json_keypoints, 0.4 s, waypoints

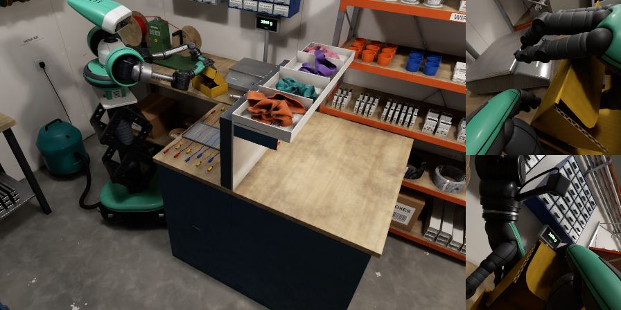R 624 52 990, 86 13 -49, 49 8 87, 96, tips 15 -13 123, 21 106 124, 4 106 126, -13 107 121, -27 101 104. L 637 105 920, -14 -21 -97, -82 57 -1, 96, tips 15 12 123, 21 -98 126, 4 -106 126, -13 -106 122, -28 -103 103. Base. Camera -347 -1875 1982, 41 66 -63, 86 -52 1
{"right": {"points": [520.5, 36.3, 1049.3, 595.7, 47.1, 939.8, 652.0, 56.3, 1040.8], "thumb": [15.4, -13.2, 122.5], "index": [20.9, 105.9, 124.1], "middle": [3.9, 105.7, 125.7], "ring": [-12.6, 107.0, 121.3], "little": [-26.9, 100.7, 104.1]}, "left": {"points": [654.0, 130.2, 1036.4, 589.5, 138.0, 920.0, 684.7, 71.7, 920.7], "thumb": [15.1, 12.4, 122.8], "index": [20.9, -98.0, 126.1], "middle": [3.7, -106.0, 125.6], "ring": [-12.9, -106.4, 121.5], "little": [-27.9, -103.1, 102.9]}, "base": [0.0, 0.0, 0.000]}

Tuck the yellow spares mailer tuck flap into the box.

{"right": {"points": [524.0, 36.9, 1073.0, 565.3, 42.5, 946.4, 647.8, 54.6, 1027.0], "thumb": [15.3, -13.3, 122.5], "index": [20.8, 106.1, 124.2], "middle": [3.9, 105.9, 125.7], "ring": [-12.5, 107.0, 121.4], "little": [-29.1, 106.7, 100.7]}, "left": {"points": [653.4, 130.3, 1035.3, 588.7, 138.5, 919.1, 683.6, 71.8, 919.4], "thumb": [15.0, 12.6, 123.3], "index": [21.7, -93.4, 127.1], "middle": [3.7, -106.2, 125.6], "little": [-28.2, -104.4, 102.0]}}
